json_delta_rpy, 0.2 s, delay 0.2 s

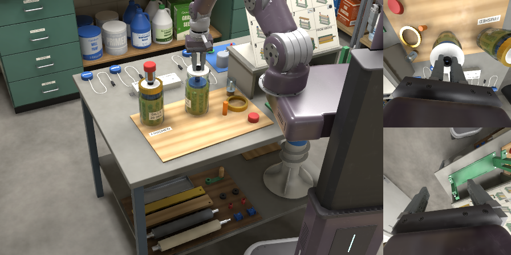R 403 -292 1143, 0 0 -100, 0 100 0, 94. L 495 352 972, 0 0 -100, 0 100 0, 20. Base. Camera -970 608 1879, 77 -12 -63, -14 -99 2

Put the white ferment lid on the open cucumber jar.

{"left": {"position": {"x": 1.1, "y": 0.1, "z": -10.1}, "grip": 0.13}}
